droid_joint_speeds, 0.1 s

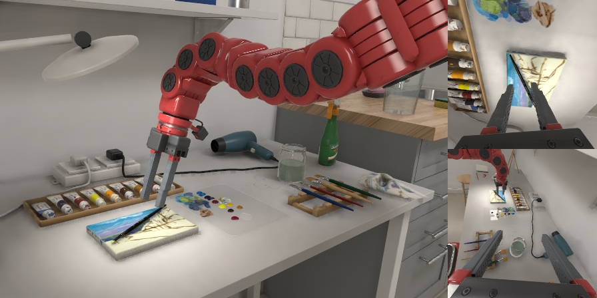R joints 80 22 -29 10 38 -36 97, 650 -269 319, 34 75 -56, 93 -33 13, 80. L joints 16 19 -10 10 -29 -33 99, 674 275 61, 0 30 -95, -98 -19 -7, 35. Torso joints 707. Camera 2 665 388, 73 -62 -27, -64 -77 5

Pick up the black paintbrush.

[0.00, 0.00, 0.00, 0.00, 0.00, 0.00, 0.00, 0.00, 0.02, -0.01, 0.04, -0.05, 0.06, 0.09, 0.01, 0.60, 0.000]
